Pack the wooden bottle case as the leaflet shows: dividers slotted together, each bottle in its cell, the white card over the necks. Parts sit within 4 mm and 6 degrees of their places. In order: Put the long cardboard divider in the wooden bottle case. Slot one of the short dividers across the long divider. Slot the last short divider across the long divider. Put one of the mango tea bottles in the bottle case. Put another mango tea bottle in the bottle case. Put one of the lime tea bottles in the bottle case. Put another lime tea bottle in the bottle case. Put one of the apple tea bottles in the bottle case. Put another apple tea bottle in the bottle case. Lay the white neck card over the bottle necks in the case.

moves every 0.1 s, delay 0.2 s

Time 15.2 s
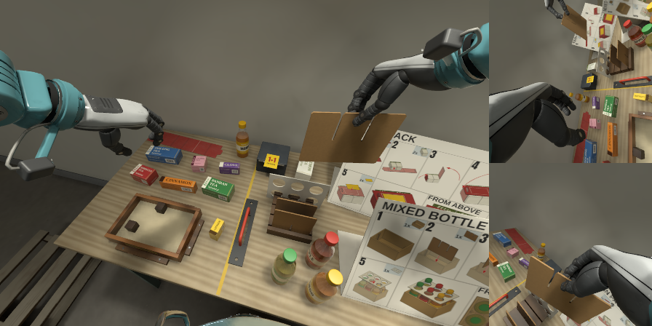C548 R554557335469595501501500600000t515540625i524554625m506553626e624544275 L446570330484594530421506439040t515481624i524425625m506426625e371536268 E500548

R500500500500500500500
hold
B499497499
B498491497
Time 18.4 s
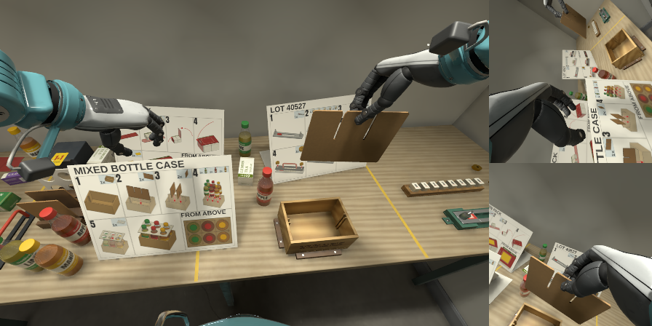C548 R554556335469595500500500600000t515540625i524554625m506553626e626544274 L446570330484594530421506439040t515481624i524425625m506426625e373536269 E500548

B495478493
B497484495
B498491497
hold
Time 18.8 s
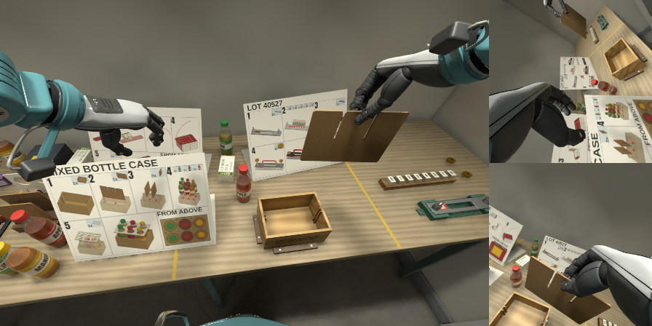C548 R554556335469595500500500600000t515540625i524554625m506553626e624544275 L446570330484594530421506439040t515481624i524425625m506426625e371536268 E500548

Rt500511496m500493496
hold
hold
hold
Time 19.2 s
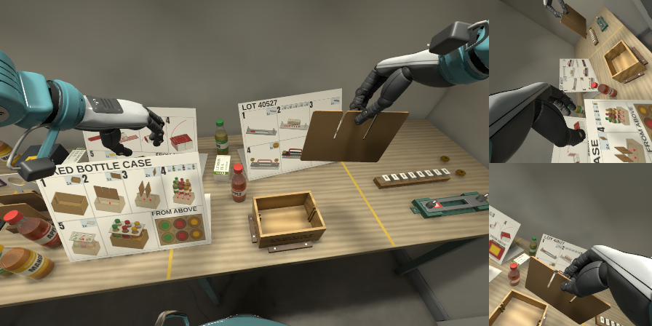C548 R554556335469595500500500600000t515540625i524554625m507553626e624544275 L446571330484594530421506439040t515481624i524425625m506426625e371536268 E500548

R494514498500498500500
R486528497501497500500
R480538496501496501500
R479542496502495501500
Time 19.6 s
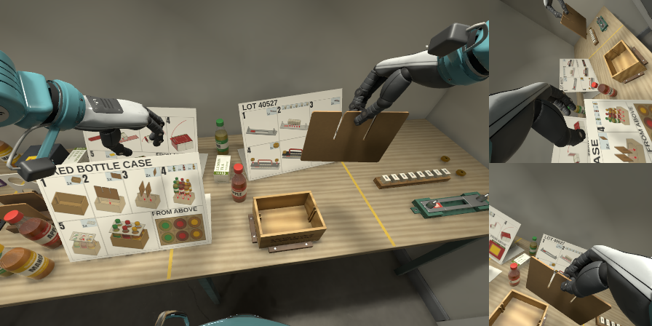C548 R553558335469595500499500600000t515540625i524554625m507553625e624544275 L446570330484594530421506439040t515481624i524425625m506426625e371536268 E500548

R478545495502494501500
R478545495502494501500
R478544495501494501500
R478544495501495500500
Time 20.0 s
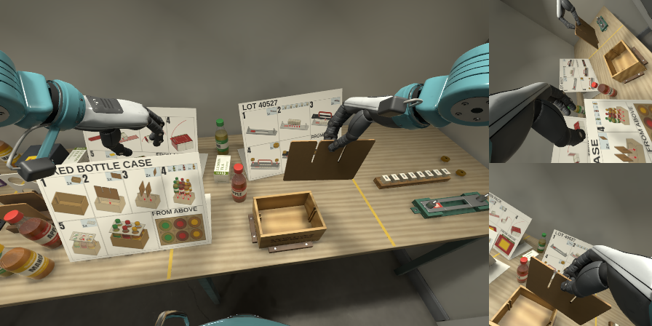C548 R544575333469595500492498600000t515540625i524554625m507553625e623552274 L446571330484594530421506439040t515481624i524425625m506426625e371536268 E500548

R481543496501496500500
R485541496501496500500
R492535498e497513497
R496527499
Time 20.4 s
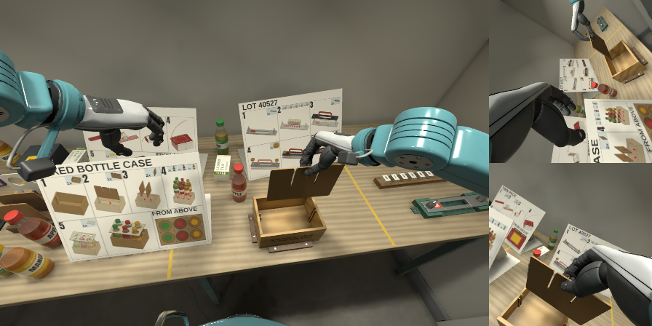C548 R536593331468595499485496599000t515540625i524554625m507553625e620562275 L446571330484594530421506439040t515481624i524425625m506426625e371536268 E500548

R499515500
hold
hold
hold
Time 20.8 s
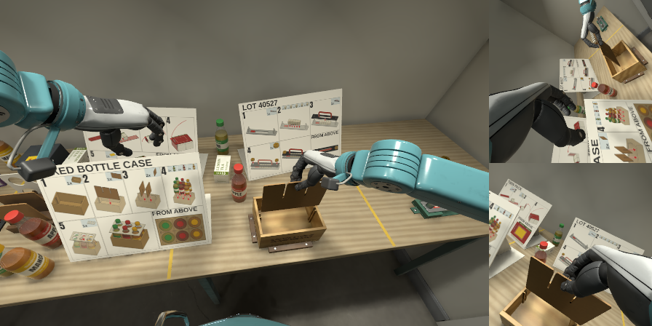C548 R533605331468595498482496598000t515540625i524554625m507553625e619566275 L446571330484594530421506439040t515481624i524425625m506426625e371536268 E500548

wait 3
R500499501
hold
hold
Rm499494497
hold
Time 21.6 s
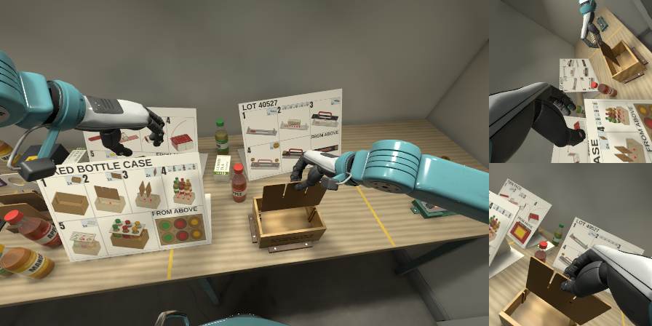C548 R533605331468595499483496598000t515540625i524554625m507553625e619566275 L446571330484594530421506439040t515481624i524425625m506426625e371536268 E500548

R500503500
R499507499501500501500
R499510499
R499510499
R499507500
hold
